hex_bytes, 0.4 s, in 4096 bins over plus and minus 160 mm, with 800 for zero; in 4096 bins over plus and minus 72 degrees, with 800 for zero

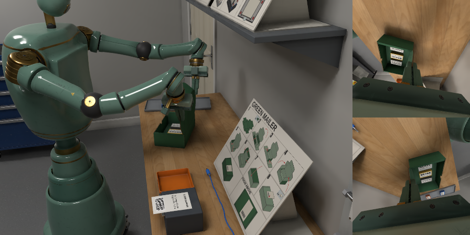R -10 573 1173, 11 91 40, -96 -1 28, 2. L 59 572 1437, -10 91 -41, 97 1 -23, 2. Base. Camera 735, -2 44 90, 100 5 0

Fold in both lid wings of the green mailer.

7E18C381A8EE800A0FFFF7FF75080E7098015FAFFF800800800
